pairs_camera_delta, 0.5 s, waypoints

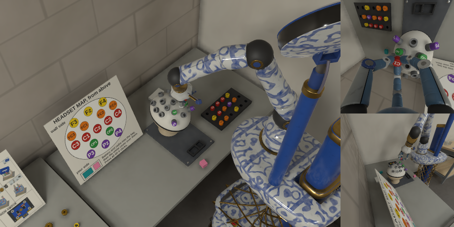R 60 -66 1712, 14 27 95, -92 39 2, 14, tips 0 -16 146, 13 8 146, -13 7 146. Base. Camera 2331, -1 -61 -79

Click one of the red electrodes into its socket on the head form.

position x=-80 y=+31 z=-9 rotation rx=+5.0 ry=+2.5 rz=+1.6 grip=-13 thumb thumb_x=+0 thumb_y=+19 thumb_z=-10 index index_x=-23 index_y=-14 index_z=-15 middle middle_x=+24 middle_y=-14 middle_z=-17 | base forward=+0 left=+0 turn_left=+0.0
